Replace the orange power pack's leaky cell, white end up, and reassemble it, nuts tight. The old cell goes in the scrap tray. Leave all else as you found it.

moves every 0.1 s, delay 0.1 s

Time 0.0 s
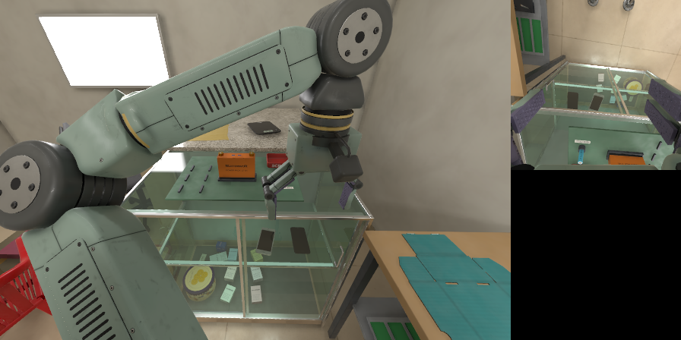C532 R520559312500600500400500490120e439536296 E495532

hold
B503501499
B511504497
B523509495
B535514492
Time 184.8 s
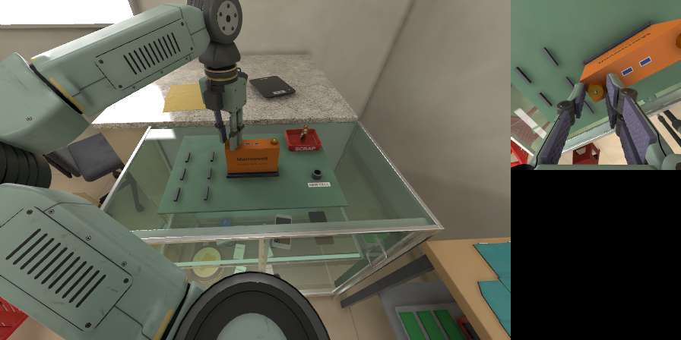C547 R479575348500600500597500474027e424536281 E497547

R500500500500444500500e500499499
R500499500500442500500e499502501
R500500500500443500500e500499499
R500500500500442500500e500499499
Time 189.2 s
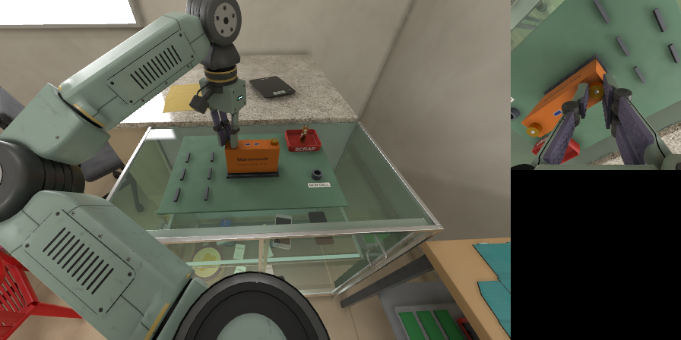C547 R479575348500600500414500552018e421548287 E497547

R500500500500447500500e504475485
R500500500500446500500
R499499500500447500500
R500499500500447500500e503490493
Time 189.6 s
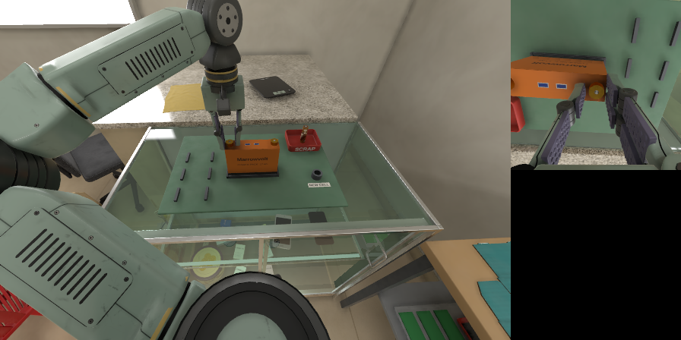C547 R479575348500600500403500478027e423539282 E497547

R500500500500448500500e500500499
R500500501500447500500e500499499
R500500500500447500500e500500500
R500500500500447500500e498504501
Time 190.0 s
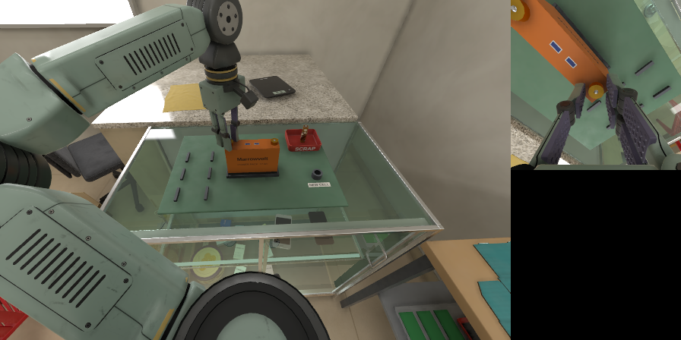C547 R479575348500600500454500411027e424536280 E497547

R500500500500447500500e499501500
R500500500500447500500e499501500
R500500500500447500500e500499499
R500500500500447500500e500500499
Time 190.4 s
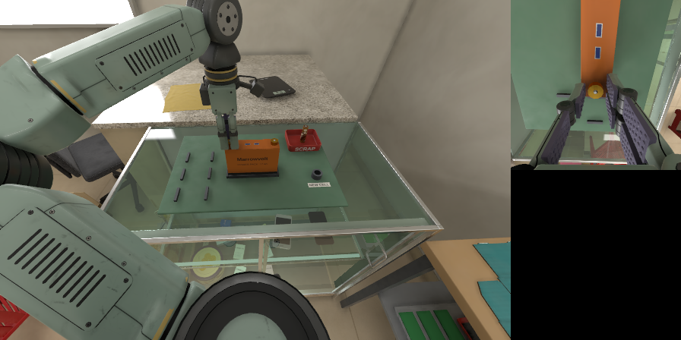C547 R479575348500600500520500402027e423536281 E497547

R500500500500447500500e500500499
R500500500500446500500e500498498
R500500500500447500500e500500500
R500500500500447500500e499504502
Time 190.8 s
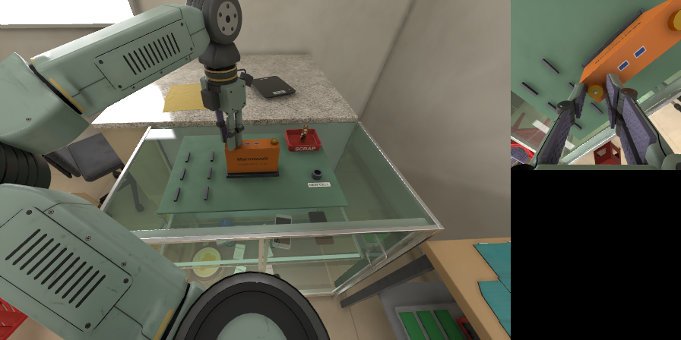C547 R479575348500600500583500444027e424536280 E497547

R500500500500446500500e500500500
R500500500500447500500e500500500
R500500500500447500500e500499499
R500500500500448500486e500500500
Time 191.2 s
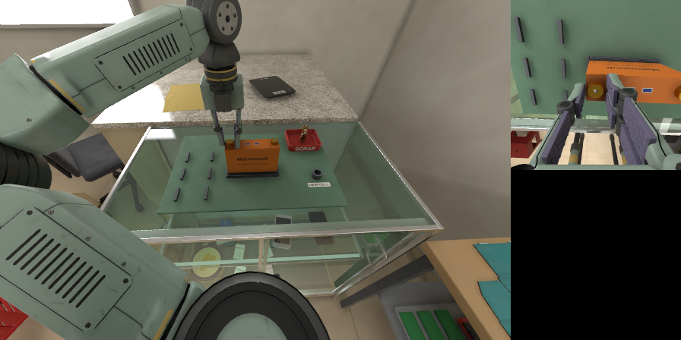C547 R479575348500600500598500518027e424536280 E497547

R500500500500446500500e500500500
R500500500500453500500e500500501
R500500500500490500500
R500500500500529500500
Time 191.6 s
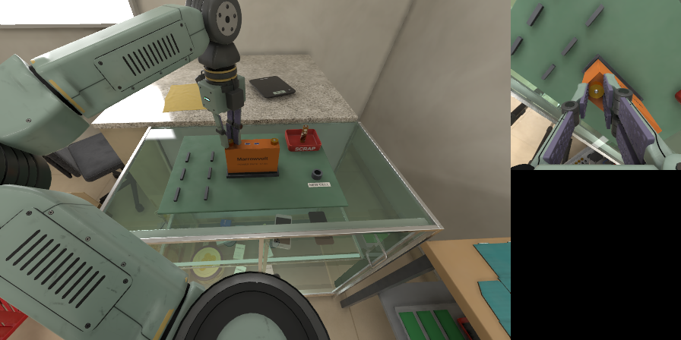C547 R479575348500600500566500575018e424536280 E497547

R501500500500549500500e496517510
R501500500500553500493
R501500500500554500504
R501500500500554500500e499506504
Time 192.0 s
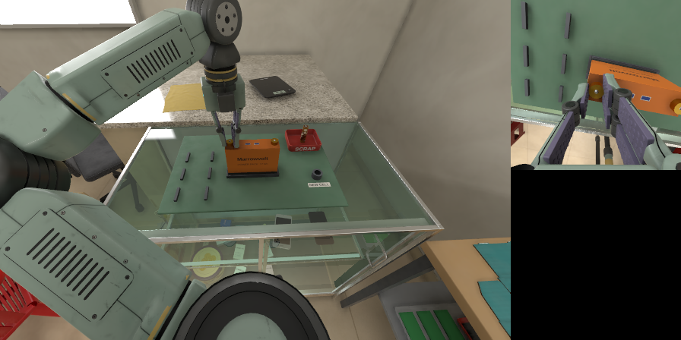C547 R479575348500600500600500507018e422545286 E497547

R501500500500553500500e500500500
R501500500500554500500e501495497
R501500500499553500500e500502502
R501500500499554500500e500501501
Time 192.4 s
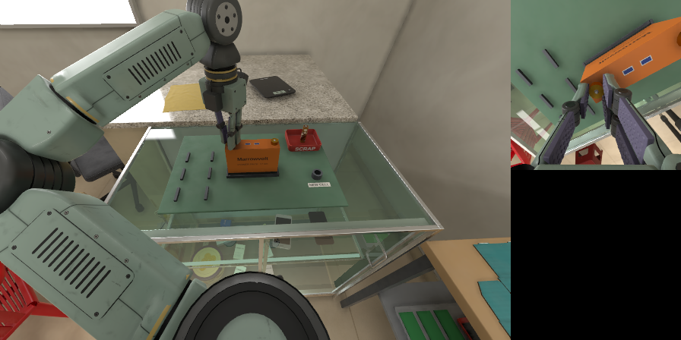C547 R479575348500600500582500443018e422544285 E497547

R501500500500553500500e500502501
R500500500500554499500e500500499
R500500500500553500500e500498498
R500500499500553500500e500500500
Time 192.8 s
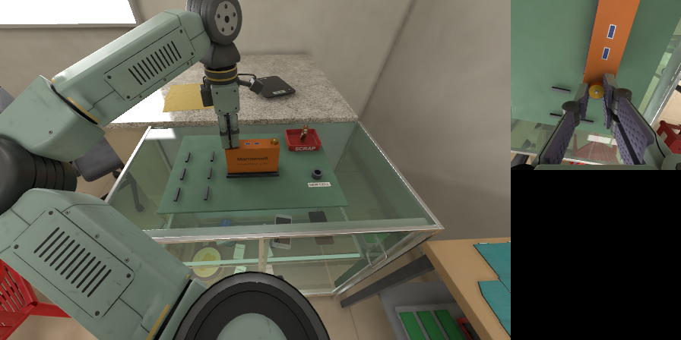C547 R479575348500600500518500402018e422545286 E497547

R500500499500552500500e500498499
R500500500500553500500e500499500
R500500500500553500500e500499500
R500500500500554500500e500504503
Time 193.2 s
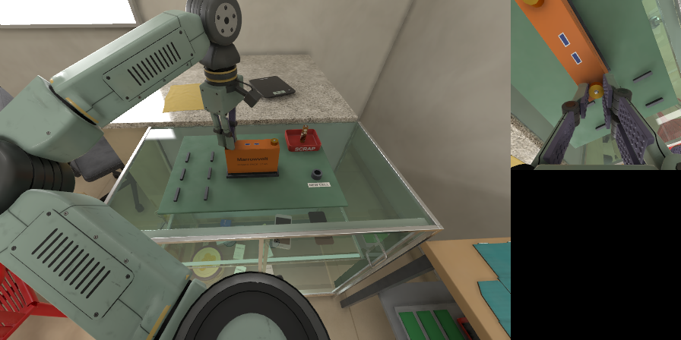C547 R479575348500600501444500417018e421545285 E497547

R500500500500553500500e500503502
R500500500500554500500e501499500
R500500500500554501500e500500501
R499500500500555501500e500501501
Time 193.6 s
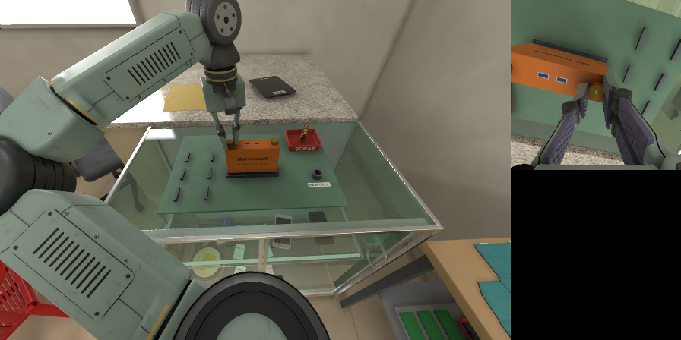C547 R479575348500600500401500490018e421545286 E497547

R499500500500553500500e500503502
R500500500500550500500
R500500500500532500500
hold
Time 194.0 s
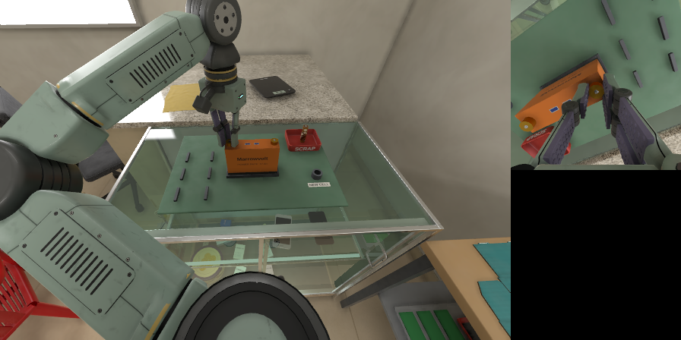C547 R479575348500600500413500550018e421547287 E497547

hold
hold
R500500500500480500510
R500500500500459500500e502480488
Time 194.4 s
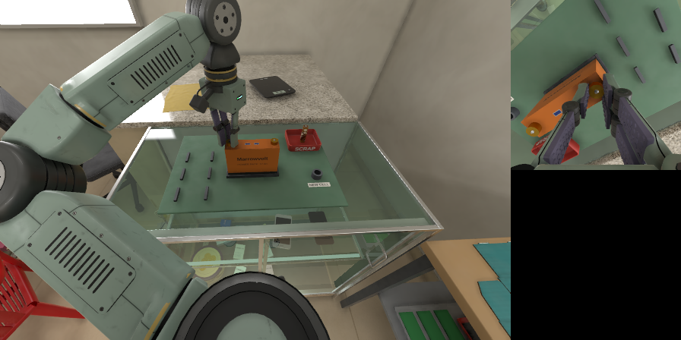C547 R479575348500600500414500551018e421549288 E497547

R500500500500449501500
R499499500500448500500
R500500500500448500500
R500500500500448500481e503487492
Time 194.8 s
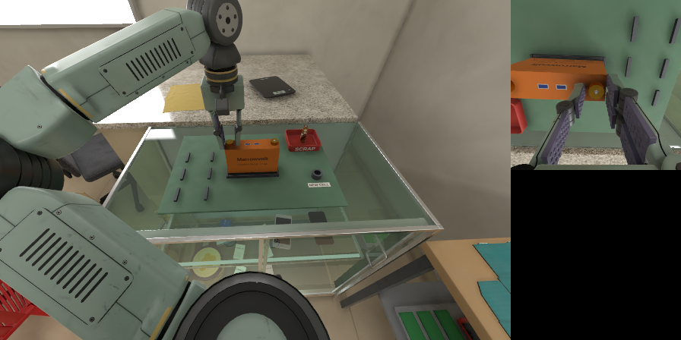C547 R479575348500600500402500481028e422540283 E497547

R500500500500449500500e502494496
R500500500500453499500e499501499
R500500500500472500500
R500499500500493500500
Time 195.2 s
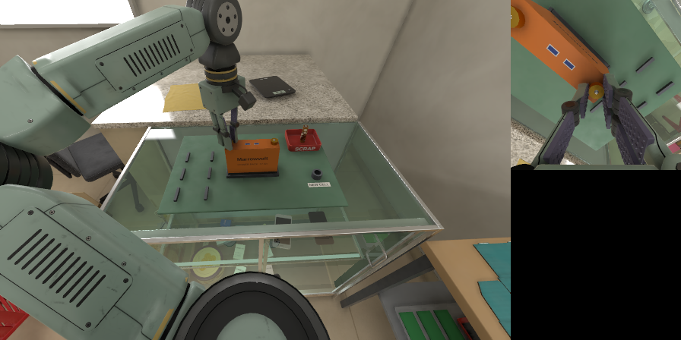C547 R479575348500600500437500422019e423537280 E497547

hold
R500499500500502500500
hold
hold
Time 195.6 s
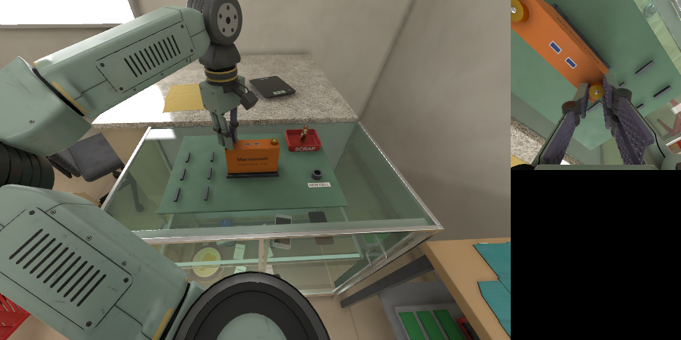C547 R479575348500600500437500422017e423537281 E497547

hold
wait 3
R500498499500516500500
R500498499500533500500
R500499500500540500500
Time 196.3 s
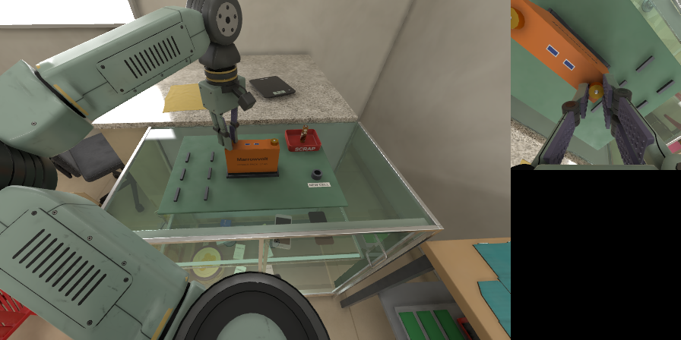C547 R479575348500600500426500433018e423538281 E497547

R500499500500538500500
R500500500500529500500
R500500500500488500500
hold
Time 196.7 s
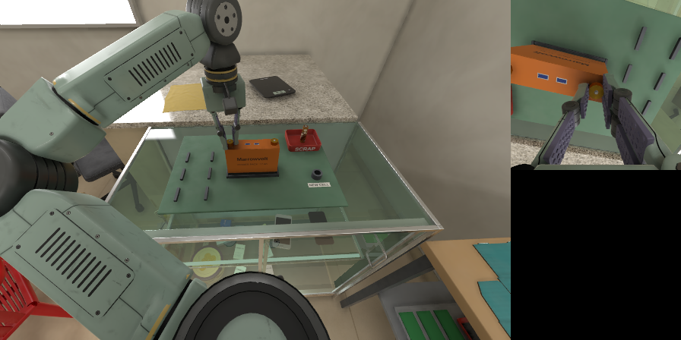C547 R479575348500600500405500470018e421545286 E497547

R500499500500489500500
hold
hold
R501499500500500500514
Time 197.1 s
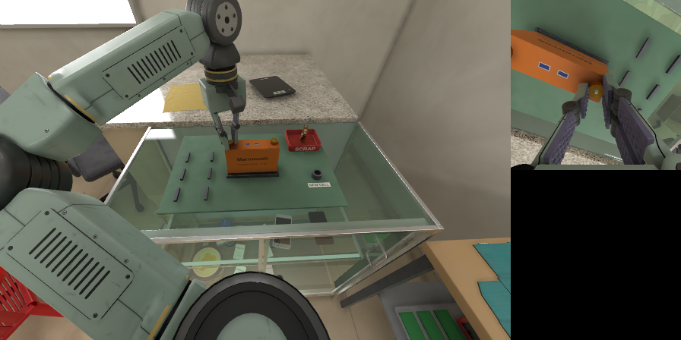C547 R479575348500600500412500452017e422543284 E497547

hold
hold
hold
hold
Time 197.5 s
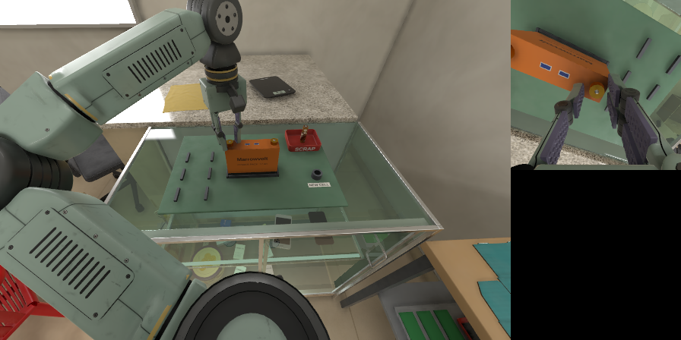C547 R479575348500600500412500452031e422543285 E497547

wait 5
R500501500
hold
hold
hold
R500490500
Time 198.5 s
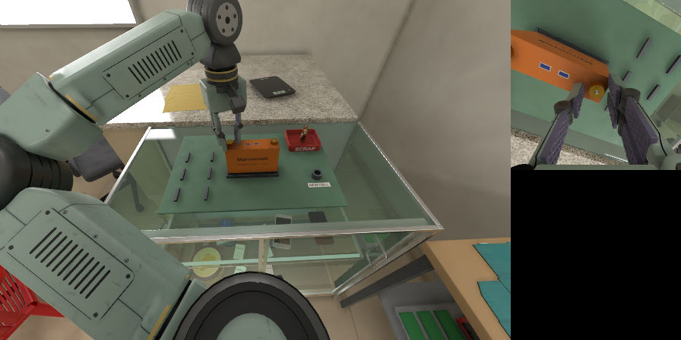C547 R479575348500600500412500452031e422543285 E497547

R500479499
R500466495
R500458490e508479493
R501457480e507477487
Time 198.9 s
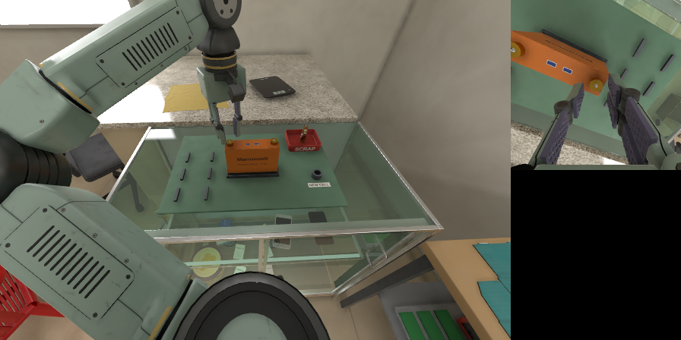C547 R479567347500600500412500452031e424540285 E497547

R501464473
R501474475
R501484482
R501493490
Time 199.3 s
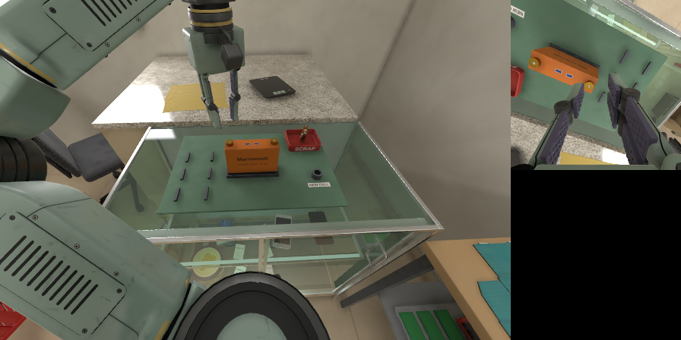C547 R480552338500600500412500452031e425532279 E497547

hold
hold
hold
hold
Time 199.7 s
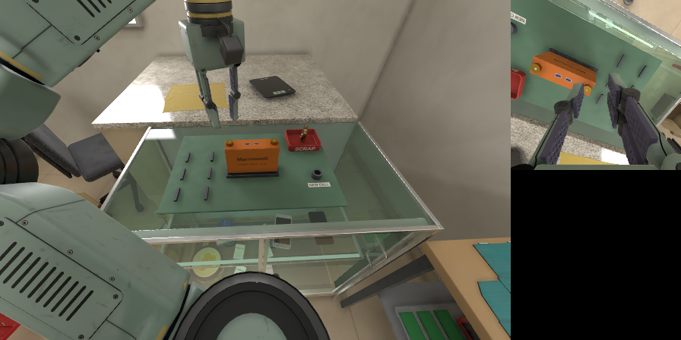C547 R480550336500600500412500452031e425531278 E497547

hold
hold
hold
hold
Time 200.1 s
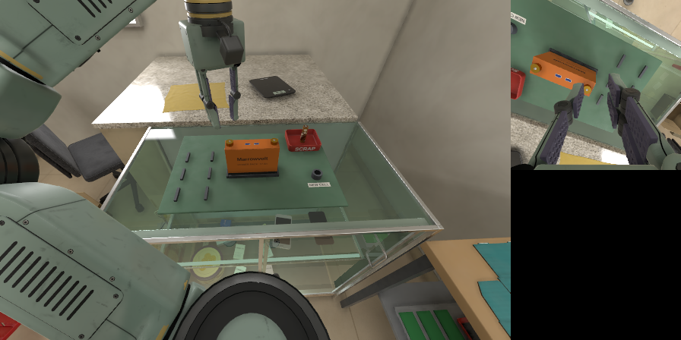C547 R480550336500600500412500452031e425531278 E497547

hold
hold
hold
hold
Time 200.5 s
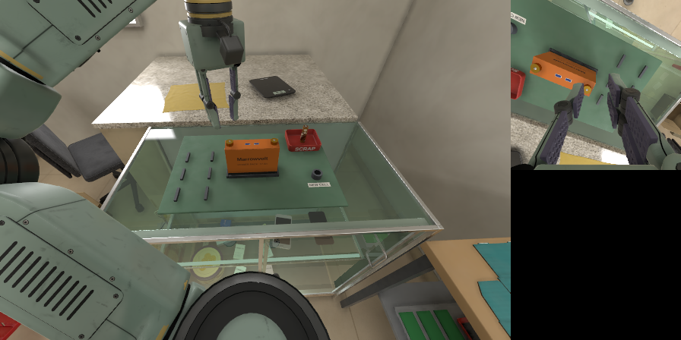C547 R480550336500600500412500452031e425531278 E497547

done
